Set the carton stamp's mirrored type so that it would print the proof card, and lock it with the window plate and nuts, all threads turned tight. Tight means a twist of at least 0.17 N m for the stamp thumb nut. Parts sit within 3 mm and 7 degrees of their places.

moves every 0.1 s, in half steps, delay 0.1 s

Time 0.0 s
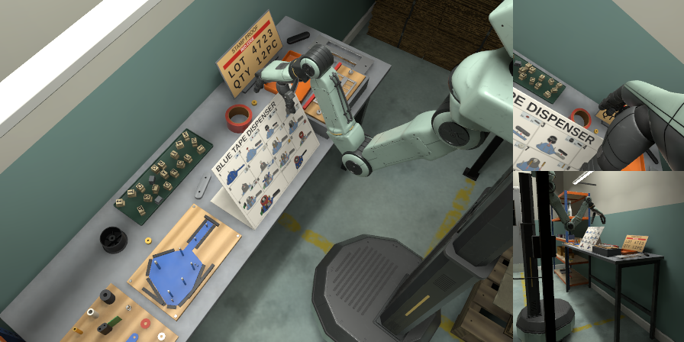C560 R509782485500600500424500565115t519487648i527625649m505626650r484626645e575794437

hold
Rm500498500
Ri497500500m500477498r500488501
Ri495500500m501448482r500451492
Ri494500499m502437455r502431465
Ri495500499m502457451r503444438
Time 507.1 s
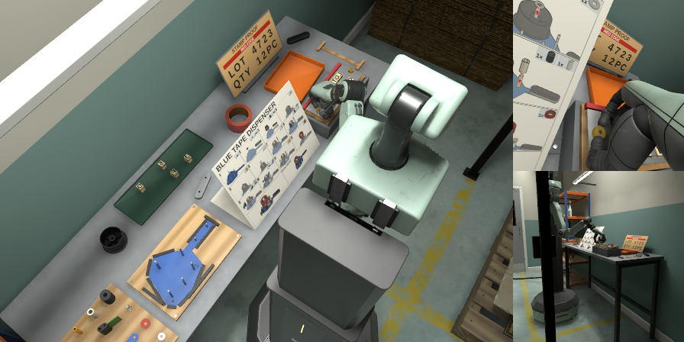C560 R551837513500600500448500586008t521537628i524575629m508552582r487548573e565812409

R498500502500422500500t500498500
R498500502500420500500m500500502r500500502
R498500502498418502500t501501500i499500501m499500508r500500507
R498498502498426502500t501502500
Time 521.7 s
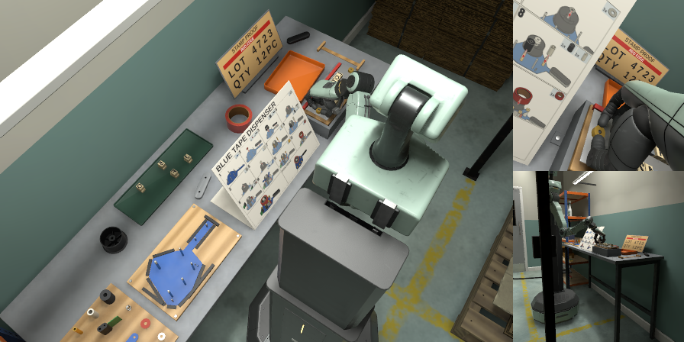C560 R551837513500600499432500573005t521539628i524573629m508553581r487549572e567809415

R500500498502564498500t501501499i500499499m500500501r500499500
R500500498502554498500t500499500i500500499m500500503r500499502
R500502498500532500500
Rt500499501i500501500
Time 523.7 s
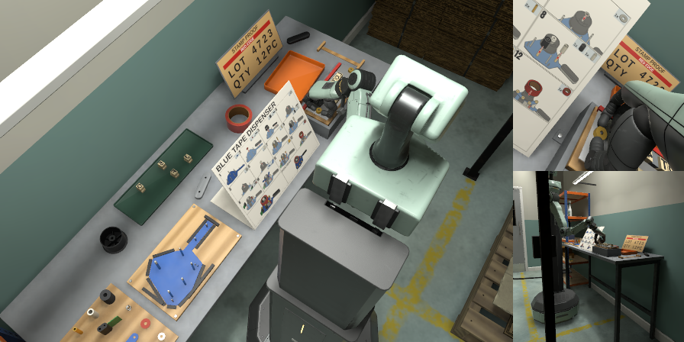C560 R551838513500600501418500557009t522535629i524574630m508552589r487548580e568807419

Rt501513495i501490495m500500497r500500497
Rt502520491i503484491m500500496r500500496
R502502498498520500500t502519491i504483490m500500496r500500496
R502502498498546500500t502520491i504481490m500500496r500500497
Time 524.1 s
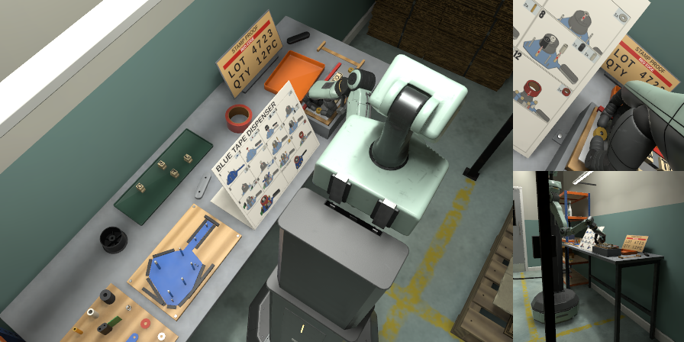C560 R551838513500600501418500557007t523537628i525572630m508553587r487548577e568807419

R498502498500564500500m500500496r500500497
R500502500500572498500t505519491m500500496r500501497
R504504500500570498500m500500496r500501497
R504504500500564498500m500500496r500501497
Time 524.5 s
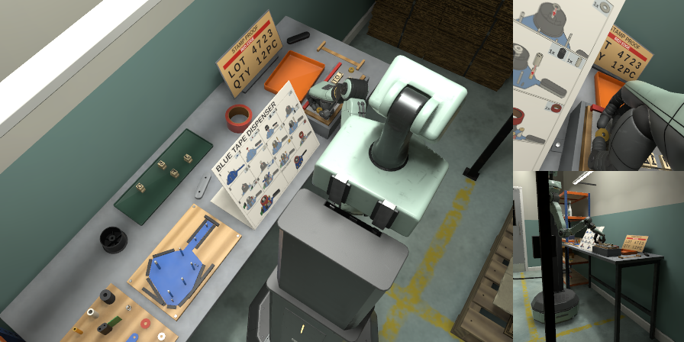C560 R550838512500600500449500586006t519537629i524571631m508553581r487549572e565811410

R506504501500546498500
R506502499502522500500m500501497r500501497
hold
hold
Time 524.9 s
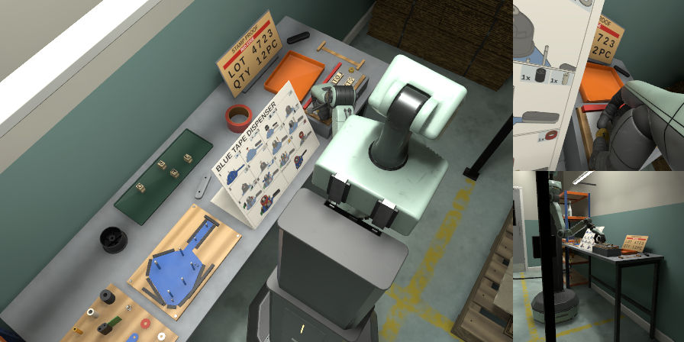C560 R550838513499600501479499598005t517538629i524571631m508553577r487550569e563813404

Rt507516492i503486492r500501500
Rt502505498i501495498r500500501
Rt500499500i500501500m500500501
hold
Rt499498500
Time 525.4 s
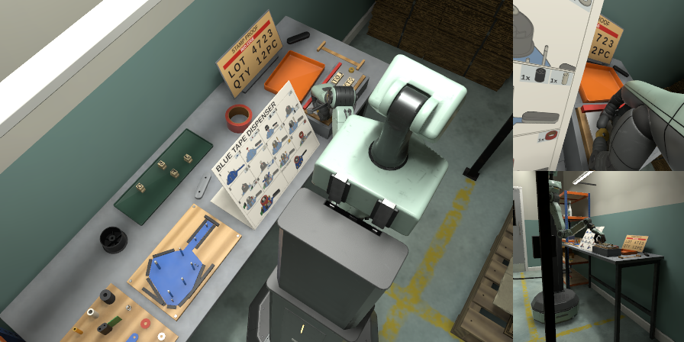C560 R550838513499600501479499598006t518537629i524571630m508554576r487551568e563813404

R504502500i500501500
Rt500497500i499503500
Rt502496500i499507500m500499503r500499503
Rt504496500i498508500m500499507r500499506
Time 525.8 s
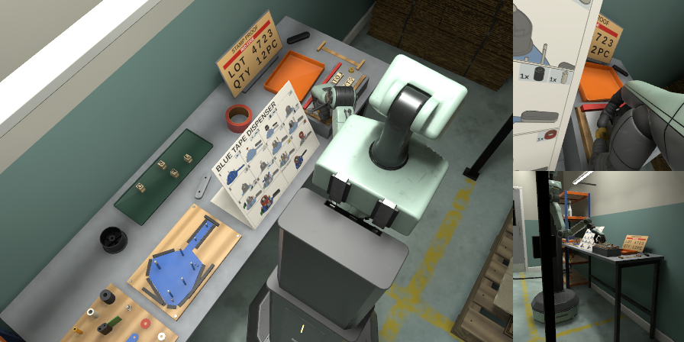C560 R551838513500600501480499598009t517535629i524573630m508554577r487551569e563813404

Rt505498500i499507501m500500507r500499507
Rt504500500i499502501m500500509r500499508
Rt502502499i500499500
R500502500498496500500t501506498i501494498m500500501r500500501
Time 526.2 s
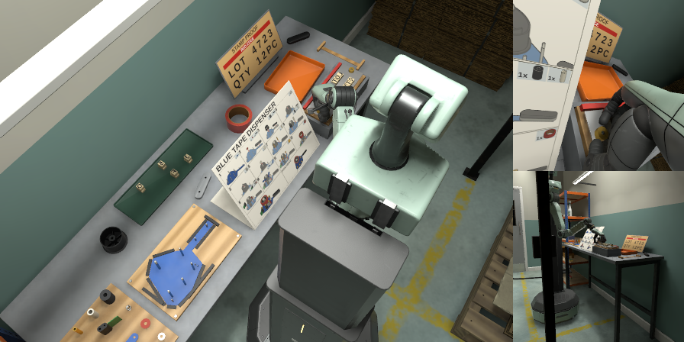C560 R551838513499600501480499598016t522531629i523580630m508553586r487549577e563813404

R500502500498478498500t501511497i502490497m500500496r500500496
R500500502500456498500t500511497i501490497
R500500502500438500500t499497502i499504502m500500503r500500502
R500500502500430502500t498495502i499506503m500499504
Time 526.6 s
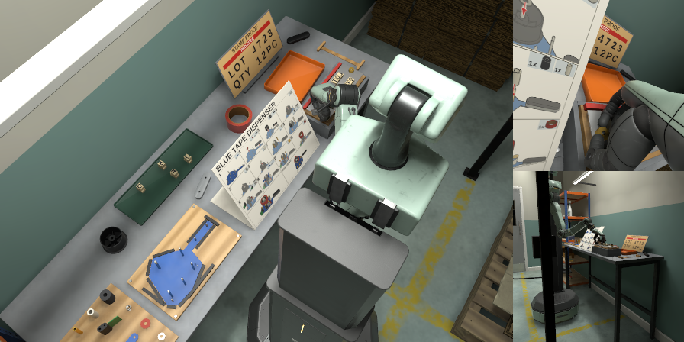C560 R551838512501600500463500593006t524538627i524573628m508553585r487549576e564813406

R502500504500430502500t498494502i499507502m500500503
R500502502500436500500t499497501i500501502m500500501
R500502500500458500500i500496501
R500502498498484502500
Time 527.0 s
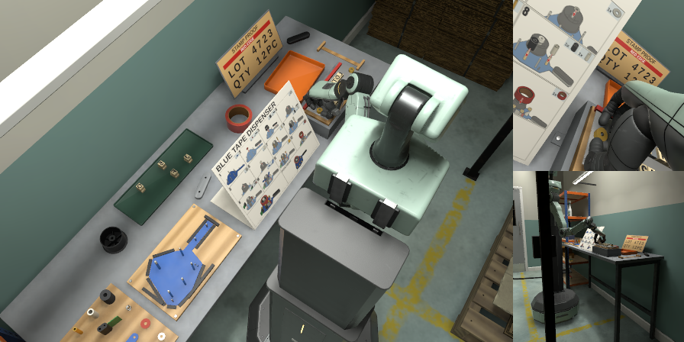C560 R551838513500600501422500563013t522533629i523578630m508552589r487549579e568808417

Ri500495501
Ri500495501
Ri500495500
Ri500495500
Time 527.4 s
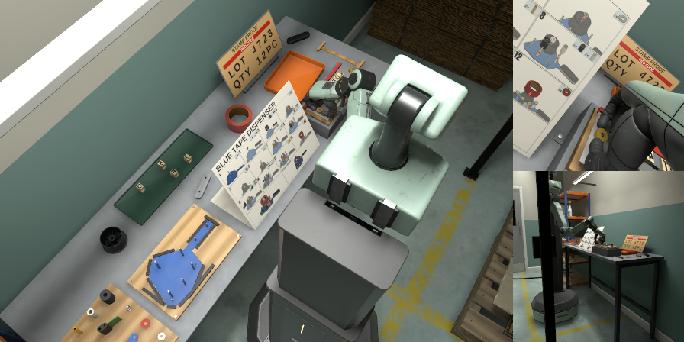C560 R551838513499600500418499557010t522533629i524571631m508552589r487549579e569807419

Rt501507497i501495497m500500499r500500499
Rt501514494i502489493m500500497r500500497
Rt502520491i504483489m500500496r500500496
R500502500500502498500i504481489m500500496
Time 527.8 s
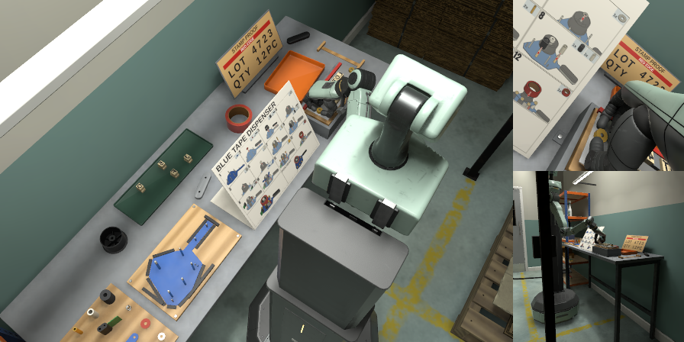C560 R551838513499600500418499557007t522535629i524571631m508552588r487549578e569807419

R500504500500522498500t502520491i504479488m500500496r500500497
R502504500500548500500t502520490m500500496r500500497
R502504500500564500500m500500496r500500497
R502504500500572500500m500500496r500501497
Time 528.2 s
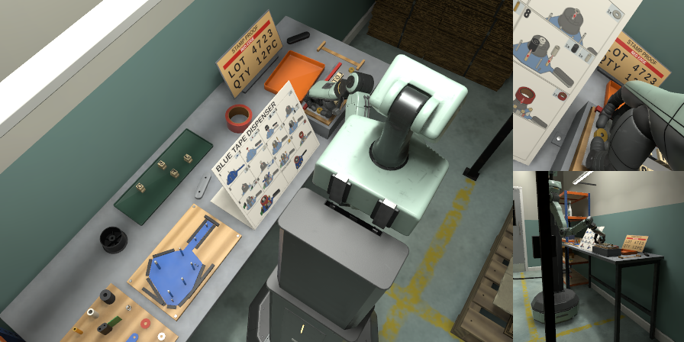C560 R551838513500600500429500570006t520536629i526570631m508552582r487549574e567809415

R504504500500572500500
R504504500500564500500t507519490i502481488m500501497r500501497
R504504500500544498500
R506504501m500501498r500501498
